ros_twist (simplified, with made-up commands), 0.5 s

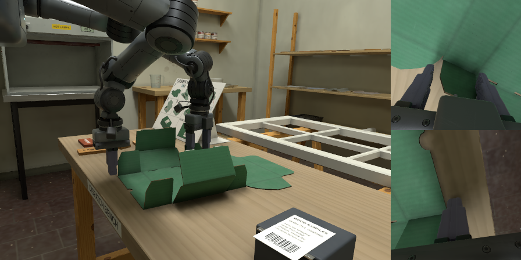R 279 0 32, 0 0 -100, -100 -2 0, 0. L 577 30 57, 0 1 -100, -94 -34 0, 68. Camera 124 -830 339, 44 87 -22, 89 -45 2

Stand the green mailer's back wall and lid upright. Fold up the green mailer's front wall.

right_twist: {linear: {x: 0.017, y: 0.005, z: -0.041}, angular: {x: 0.00, y: -0.01, z: 0.02}}
right_gripper: {position: 0.000}
left_twist: {linear: {x: -0.011, y: 0.000, z: -0.021}, angular: {x: 0.00, y: 0.00, z: 0.00}}
left_gripper: {position: 0.068}
